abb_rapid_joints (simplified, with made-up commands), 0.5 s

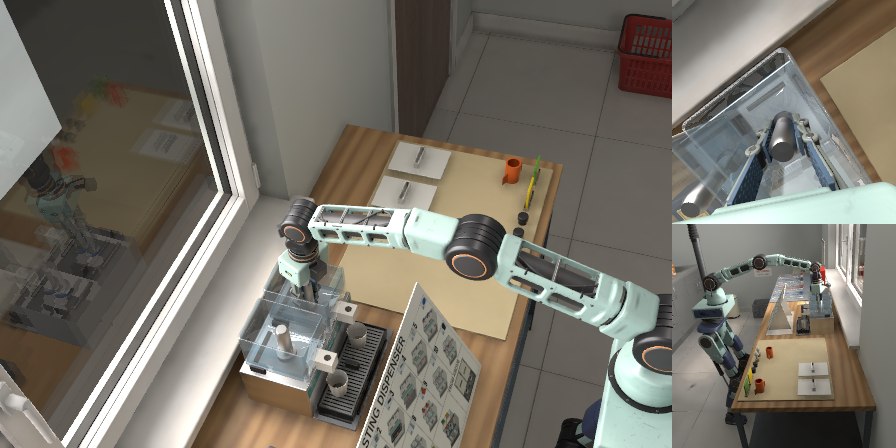R joints 1 67 -2 38 0 70 18, 747 -25 163, 10 -3 -99, -33 -94 0, 29. Torso joints 416. Base. Camera 203 870 1583, 30 -59 -75, -93 -36 -8
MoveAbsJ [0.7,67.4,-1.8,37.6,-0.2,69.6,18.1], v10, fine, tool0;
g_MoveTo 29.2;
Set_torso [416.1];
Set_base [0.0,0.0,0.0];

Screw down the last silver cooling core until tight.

MoveAbsJ [-0.4,69.3,-4.1,35.6,1.1,70.4,29.9], v20, fine, tool0;
g_MoveTo 0.0;
